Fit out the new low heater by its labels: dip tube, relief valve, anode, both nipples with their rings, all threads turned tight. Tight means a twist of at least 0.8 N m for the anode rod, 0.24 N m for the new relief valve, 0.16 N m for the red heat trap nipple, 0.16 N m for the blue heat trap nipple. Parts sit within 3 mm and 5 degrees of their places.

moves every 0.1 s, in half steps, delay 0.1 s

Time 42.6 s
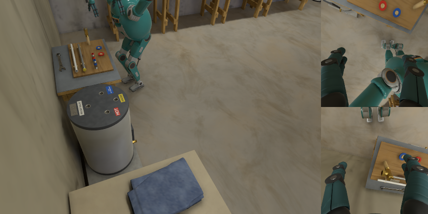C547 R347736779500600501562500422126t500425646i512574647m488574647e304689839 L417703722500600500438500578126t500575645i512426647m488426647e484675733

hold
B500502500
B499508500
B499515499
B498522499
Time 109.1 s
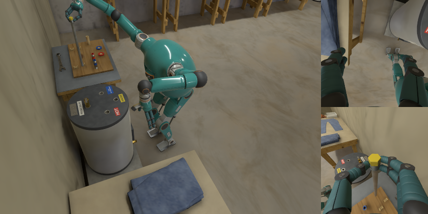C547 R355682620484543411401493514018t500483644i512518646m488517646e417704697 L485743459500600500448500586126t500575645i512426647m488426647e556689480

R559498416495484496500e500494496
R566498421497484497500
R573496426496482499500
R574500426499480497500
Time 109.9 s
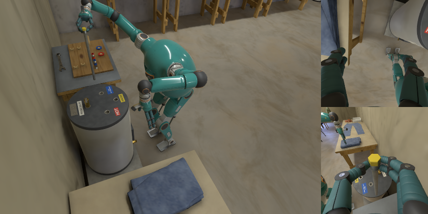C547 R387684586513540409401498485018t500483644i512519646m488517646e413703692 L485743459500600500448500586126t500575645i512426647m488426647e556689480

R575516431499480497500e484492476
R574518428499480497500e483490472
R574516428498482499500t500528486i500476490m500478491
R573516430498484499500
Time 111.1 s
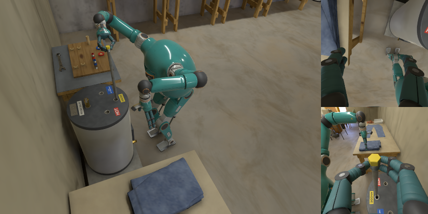C547 R424691552533538414407500464018t500483644i512518646m488517646e403697672 L485743459500600500448500586126t500575645i512426647m488426647e556689480

R500500500
hold
R500498500
R500498500
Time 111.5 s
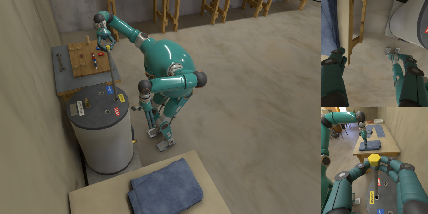C547 R424691552533538414407500464018t500483644i512518646m488517646e403697672 L485743459500600500448500586126t500575645i512426647m488426647e556689480

hold
hold
R499502502
R499504504
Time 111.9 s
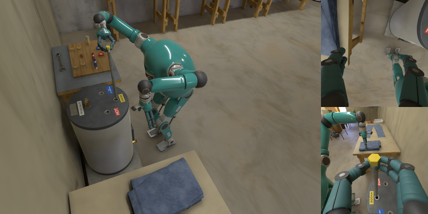C547 R424691552533538414407500464018t500483644i512518646m488517646e403697672 L485743459500600500448500586126t500575645i512426647m488426647e556689480

R496510505
R493516508
R493518508
R495514507
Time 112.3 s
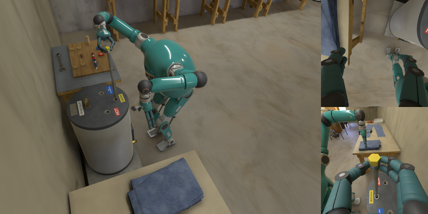C547 R423694553533537413407500464018t500483644i512518646m488517646e403699674 L485743459500600500448500586126t500575645i512426647m488426647e556689480

R499512504
R499512502
R500516500
R500520500
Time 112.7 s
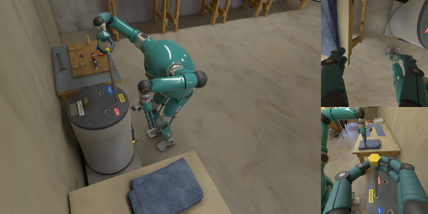C547 R423697554533537414407500464018t500483644i512518646m488517646e403700675 L485743459500600500448500586126t500575645i512426647m488426647e556689480

R500522500
R500520500
R500518500
R500514500
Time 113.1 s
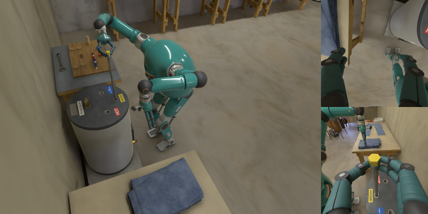C547 R423702554533537413407500464018t500483644i512518646m488517646e403702676 L485743459500600500448500586126t500575645i512426647m488426647e556689480

R500512500
R500512500
R500508500i500476489
hold
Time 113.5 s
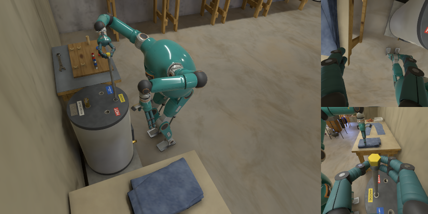C547 R423705554533537414407500464018t500483644i512518646m488517646e403703676 L485743459500600500448500586126t500575645i512426647m488426647e556689480

R502500501
hold
hold
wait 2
R500506500
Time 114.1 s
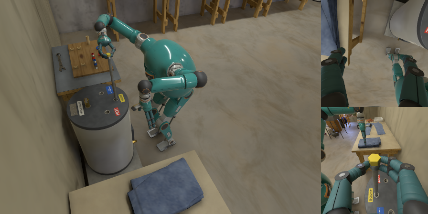C547 R423705554533538414407500464018t500483644i512518646m488517646e403703677 L485743459500600500448500586126t500575645i512426647m488426647e556689480

R500516500
R502538501e503504510
R504562501
R504580500501500503500
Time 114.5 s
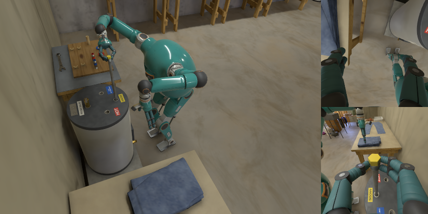C547 R423713554533537413407500464018t500483644i512518646m488517646e403704678 L485743459500600500448500586126t500575645i512426647m488426647e556689480

R504590500
R503592499
R502592501
R502592501
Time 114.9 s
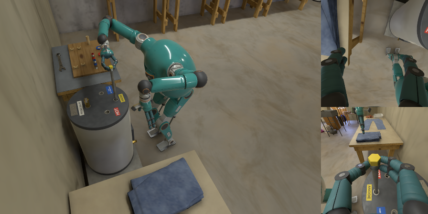C547 R424734554533538414407499464018t500483644i512518646m488517646e401711679 L485743459500600500448500586126t500575645i512426647m488426647e556689480

R500592500e491526496
R500592500
R500594500
R500594500
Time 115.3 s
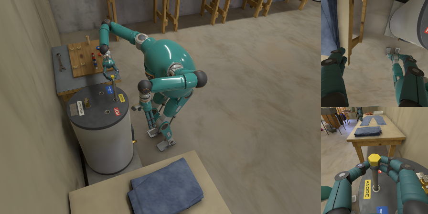C547 R424754553533538414407499464018t500483644i512518646m488517646e399718677 L485743459500600500448500586126t500575645i512426647m488426647e556689480

R499590502
R499582502
R500572500
R500548500
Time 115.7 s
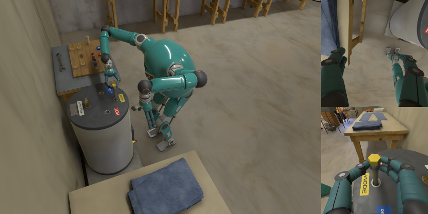C547 R424773554533538414407499464018t500482644i512518646m488517646e397730676 L485743459500600500448500586126t500575645i512426647m488426647e556689480

R500522500
hold
hold
hold
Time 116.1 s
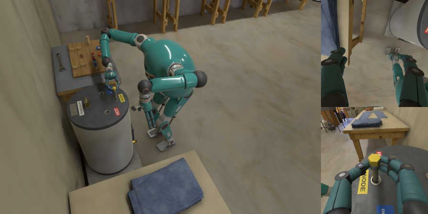C547 R424776554533538414407499464018t500482644i512518646m488517646e397732675 L485743459500600500448500586126t500575645i512426647m488426647e556689480

R500500500
hold
Rt500527486i500475488
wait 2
R500502500
R500510500
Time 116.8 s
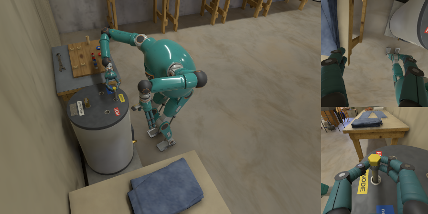C547 R424776554533538414407499464018t500482644i512518646m488517646e396732675 L485743459500600500448500586126t500575645i512426647m488426647e556689480

R500526500
R500540500499500502500
R500552500
R501558498
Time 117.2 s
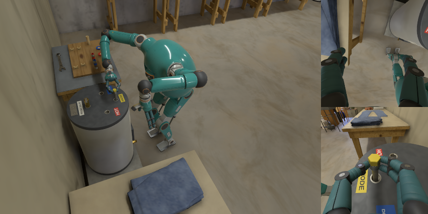C547 R424785553533538414407499464018t500482644i512518646m488517646e396739674 L485743459500600500448500586126t500575645i512426647m488426647e556689480

R498554499
R498546499
R500532500
R500516500t500521491i500481492m500484494
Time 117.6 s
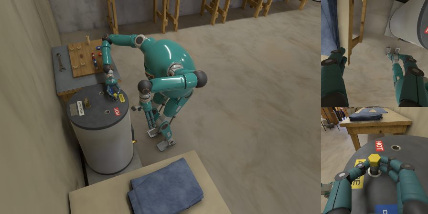C547 R424794553533538414407499464018t500482644i512518646m488517646e397748674 L485743459500600500448500586126t500575645i512426647m488426647e556689480

Rt500507498i500493498m500494499
Rt500499500i500501500m500501500
Rt500498500i500502500m500502500
Rt500498499i500503500m500504500
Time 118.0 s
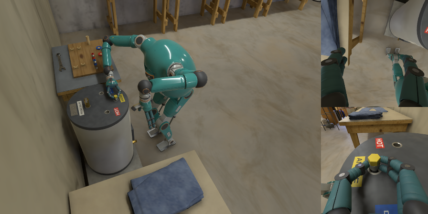C547 R424796553533538414407499464022t500480645i512519646m488518646e398748674 L485743459500600500448500586126t500575645i512426647m488426647e556689480

Rt500497500i500504500m500504500
Rt500491500i500508500m500509500
hold
Ri500505500
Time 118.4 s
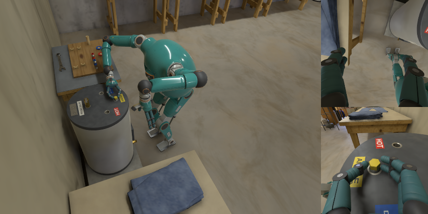C547 R424795553533538413407498464033t500475645i512525646m488525646e398748674 L485743459500600500448500586126t500575645i512426647m488426647e556689480

hold
hold
hold
Rt500499500i500502500m500501500
R500496500e496488494
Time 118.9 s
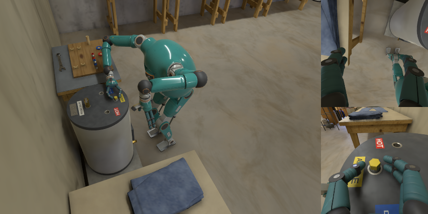C547 R424795553533538414407499464042t500470645i512529646m488529646e398748674 L485743459500600500448500586126t500575645i512426647m488426647e556689480

R500488500e493478495
R500480500502500501500e494474498
R500474500502498505500e492460493
R500472500502494516500e490444487
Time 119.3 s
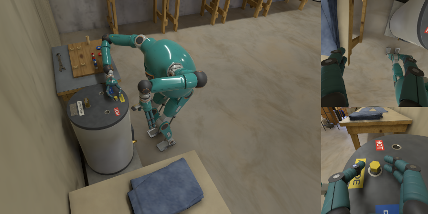C547 R424792553533539414407497464043t500470645i512530646m488530646e396742673 L485743459500600500448500586126t500575645i512426647m488426647e556689480

R501474498499480545500
R501480496496466569500
R501486496495454582500
R501492498495446588500
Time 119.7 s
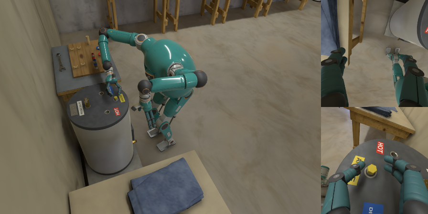C547 R424787553530555422436451441043t500470645i512530646m488530646e393724665 L485743459500600500448500586126t500575645i512426647m488426647e556689480

R501496498497440589500e497440460
R501496496498438585500
R500496496500434582500
R501498496502428581500e501466455
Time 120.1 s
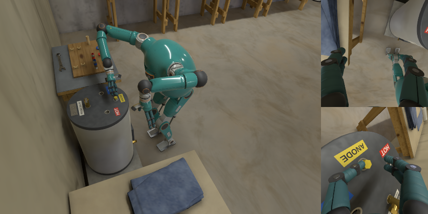C547 R424787553525572435511431428043t500470645i512530646m488530646e393714657 L485743459500600500448500586126t500575645i512426647m488426647e556688480

R501496496505424575500
R501498496506420571500
R501500496506418565500
R501498496508414561500e507470449
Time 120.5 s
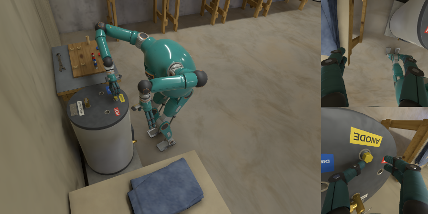C547 R424787552518586452580459456043t500469645i512530646m488530646e393707647 L485743459500600500448500586126t500575645i512426647m488426647e556688480

R501498496510410556500
R503498497512408552500
R502496494514404546500
R501500496517402543500e510486442
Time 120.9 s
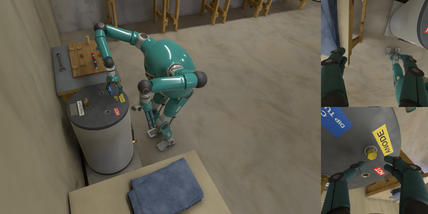C547 R424787552512594469599491512043t500470645i512530646m488530646e395704636 L485743459500600500448500586126t500575645i512426647m488426647e556689480

R502500494518400537500
R502498494518400531500e513492445
R501500496520400525500
R501500498518398520500
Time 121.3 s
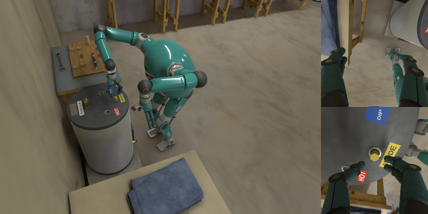C547 R425787552504600492554505584043t500470645i512530646m488530646e398702623 L485743459500600500448500586126t500575645i512426647m488426647e556689480

R501500498514400514500e507508466
R501500498511406511500
R500500500507430505500
R500502500504458501500e503500493
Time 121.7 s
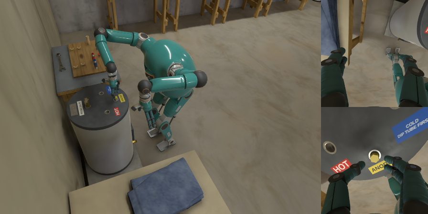C547 R425787552501600500500500600043t500470645i512530646m488530646e398704618 L485743459500600500448500586126t500575645i512426647m488426647e556689480

R500500500502480501500
hold
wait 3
R501502498
R499504497
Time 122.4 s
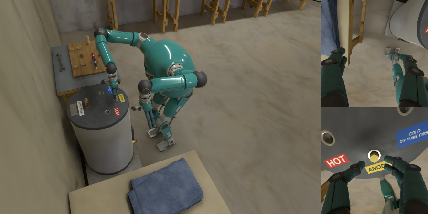C547 R425787552500600500491500600043t500470645i512530646m488530646e399704617 L485743459500600500448500586126t500575645i512426647m488426647e556689480

R499516497
R501526498
R501534498
R499536497
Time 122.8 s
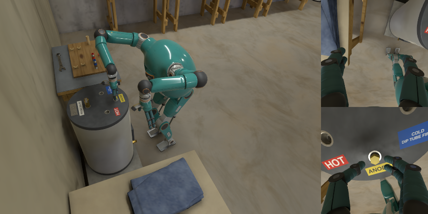C547 R425791551500600500491500600043t500470645i512530646m488530646e398707616 L485743459500600500448500586126t500575645i512426647m488426647e556689480

R500526500
R500514500
hold
hold
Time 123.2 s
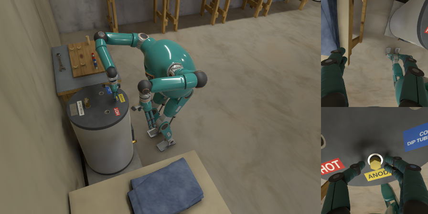C547 R425796551500600500491500600043t500470645i512530646m488530646e398709615 L485743459500600500448500586126t500575645i512426647m488426647e556689480

Rt500504500i500497500m500496500
Rt500511500i500489500m500489500
Rt500511500m500489500
Rt500511500i500489500m500489500
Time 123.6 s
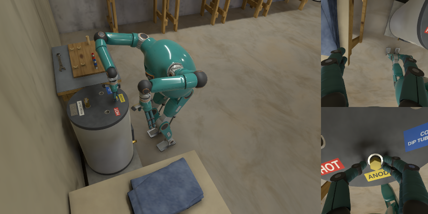C547 R425796551500600500491500600025t500479645i512521646m488521646e398709615 L485743459500600500448500586126t500575645i512426647m488426647e556689480

Rt500504500i500496500m500496500
Rt500505498i500496499m500497499
Rt500512494i500490496m500491496
Rt500521489i500483493m500484493
Rt500521489i500482492m500484493
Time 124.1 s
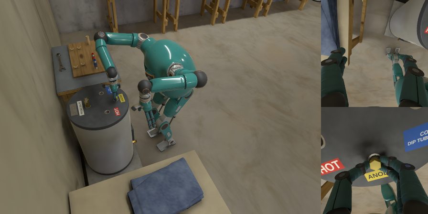C547 R425796551500600500491500600017t500484644i512519646m488516645e398709615 L485743459500600500448500586126t500575645i512426647m488426647e556689480

Rt500520491i500482493m500487495
Rt500514495i500486496m500492498
hold
Ri500486495
R500500500500506500500m500491497
R498500499498546499500
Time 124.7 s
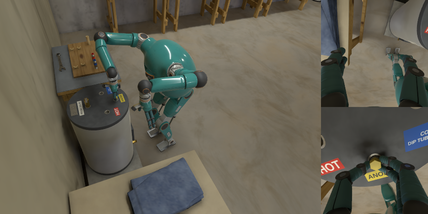C547 R425796551500600500498500600015t500484644i512519646m488515645e398709615 L485743459500600500448500586126t500575645i512426647m488426647e556689480

R498500499498590499500e505486498
R497500501500610500500
R497500501500612500500e506486496
R499500502500612500500
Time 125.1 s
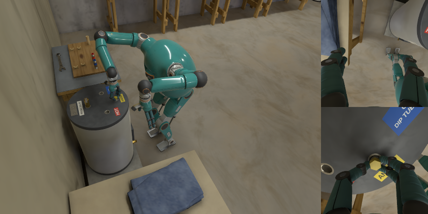C547 R424796551500600500564500577015t500484644i512519646m488515645e399706614 L485743459500600500448500586126t500575645i512426647m488426647e556689480

R499500502500614500500e508480497
R499500502500614500500
R501500503500614500500t500515493e508482497
R501500503498614499500e508482497
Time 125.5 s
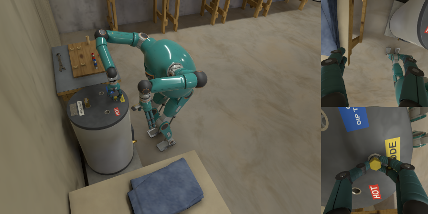C547 R424796551499600500600501502015t500484644i512518646m488515645e401703613 L485743459500600500448500586126t500575645i512426647m488426647e556689480

R503500503498614499500t500518492i500484494m500490496e510478496
R503500503499614497500t500520490i500482493m500488495
R504500501499612497500t500522488i500480492m500486494e513482490
R506500502501612498500
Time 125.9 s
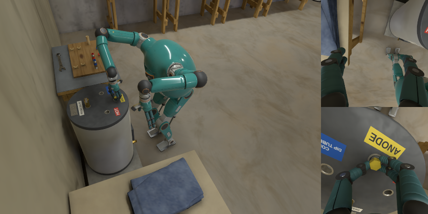C547 R424796552500600500558500419015t500484644i512518646m488514645e403699612 L485743459500600500448500586126t500575645i512426647m488426647e556689480

R506500500500612500500t500522489e515478489
R506500500498614499500e518476488
R507498498498614499500
R507498498499614497500e521476485
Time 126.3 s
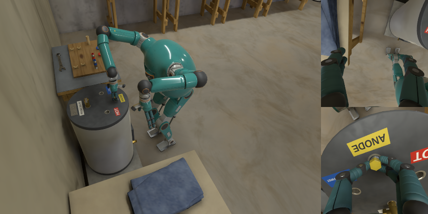C547 R424796552499600500476500403014t500485644i512518646m488514645e406694610 L485743459500600500448500586126t500575645i512426647m488426647e556689480

R506500496499612497500
R506500496498612499500e527472481
R506498496498612499500
R505498493498614499500e532474478
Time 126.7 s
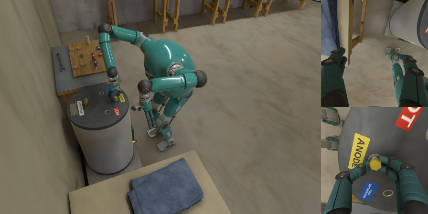C547 R425797552500600500410500455014t500485644i512518646m488514645e411688607 L485743459500600500448500586126t500575645i512426647m488426647e556689480

R505498493499614497500
R502498494498610499500e515490489
R502498494498608499500e504498495
R500498494498610499500
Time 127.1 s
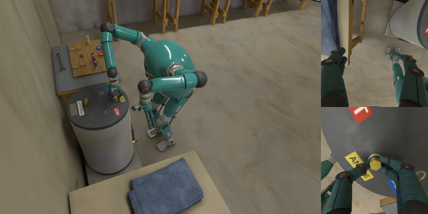C547 R425797552500600500404500527015t500485644i512518646m488514645e415685604 L485743459500600500448500586126t500575645i512426647m488426647e556689480

R500498494498608499500t500517492i500483494m500489496
R500498496500570500500t500507498i500493498m500496499
R500498496500524500500t500499500i500501500m500501500
Rt500498500i500502500m500502500
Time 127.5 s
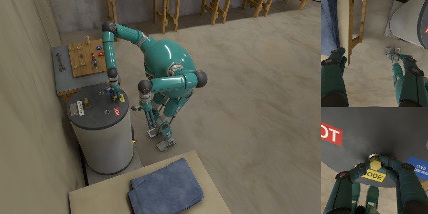C547 R425796551500600501430500572017t500484644i512520646m488516646e419683602 L485743459500600500448500586126t500575645i512426647m488426647e556689480

R499500497498500499500t500497500i500503500m500503500
Rt500496500i500503500m500504500
Rt500494500i500505499m500507500
Rt500494501i500503500m500508501
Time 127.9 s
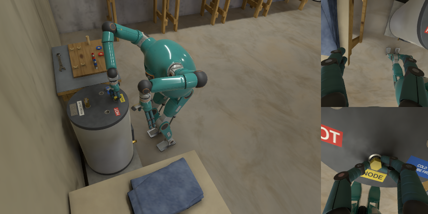C547 R425796551500600500430500572027t500478644i512524646m488521646e419683602 L485743459500600500448500586126t500575645i512426647m488426647e556689480

Rt500495501m500507501
Rm500503501
R502500501500494500500
R504500501502456501500t500499500m500499500e463528522
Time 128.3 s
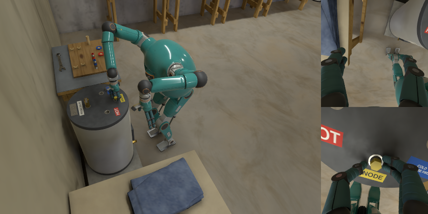C547 R425796551500600500426500567034t500475645i512525646m488526647e418683602 L485743459500600500448500586126t500575645i512426647m488426647e556689480

R501500503502412501500
R497500503500392500500
R499500502500386500500
R502502501500386500500
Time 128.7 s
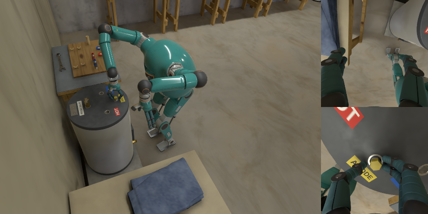C547 R425796552500600500400500492034t500474645i512525646m488525647e409692608 L485743459500600500448500586126t500575645i512426647m488426647e556689480

R499500502500386500500e480524513
R497500501500386500500
R499500502500386500500e484518513
R499502502501386503500
